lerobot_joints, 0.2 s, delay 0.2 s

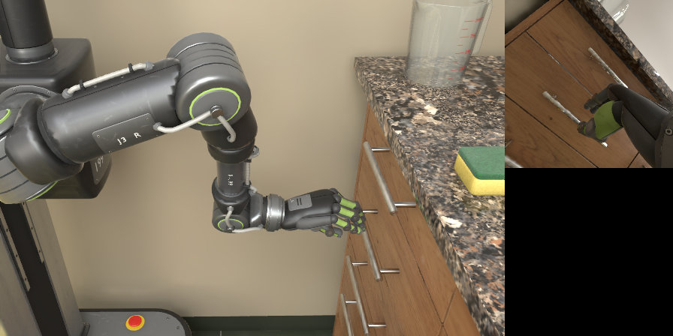R joints 115 -7 24 112 18 84 -20, 538 8 70, 71 0 -70, 70 0 71, 29, tips 17 28 113, 25 72 114, 6 75 114, -11 75 111, -28 75 99. Torso joints 580. Camera 359 -645 641, 1 83 -56, 100 -1 0
{"j1.pos": 114.7, "j2.pos": -6.6, "j3.pos": 24.0, "j4.pos": 111.6, "j5.pos": 17.8, "j6.pos": 84.0, "j7.pos": -19.6, "grip.pos": 35, "thumb_x.pos": 16.6, "thumb_y.pos": 28.4, "thumb_z.pos": 112.6, "index_x.pos": 24.7, "index_y.pos": 72.0, "index_z.pos": 113.9, "middle_x.pos": 6.4, "middle_y.pos": 75.2, "middle_z.pos": 114.2, "ring_x.pos": -11.3, "ring_y.pos": 75.1, "ring_z.pos": 111.4, "little_x.pos": -27.7, "little_y.pos": 75.5, "little_z.pos": 98.8, "t1.pos": 580.0}

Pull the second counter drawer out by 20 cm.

{"j1.pos": 106.9, "j2.pos": -7.9, "j3.pos": 20.4, "j4.pos": 98.5, "j5.pos": 15.3, "j6.pos": 78.3, "j7.pos": -19.2, "grip.pos": 37, "thumb_x.pos": 16.1, "thumb_y.pos": 26.3, "thumb_z.pos": 113.0, "index_x.pos": 24.9, "index_y.pos": 74.5, "index_z.pos": 113.9, "middle_x.pos": 6.4, "middle_y.pos": 73.9, "middle_z.pos": 114.2, "ring_x.pos": -11.4, "ring_y.pos": 74.6, "ring_z.pos": 111.4, "little_x.pos": -27.6, "little_y.pos": 75.6, "little_z.pos": 98.9, "t1.pos": 580.0}
